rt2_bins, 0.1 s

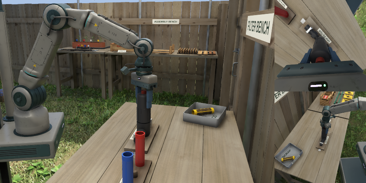R 547 -168 155, 1 0 -100, -50 87 0, 55. Camera 381 -1138 479, 14 95 -27, 99 -14 0

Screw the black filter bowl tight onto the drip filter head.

0 128 128 128 129 128 88 150
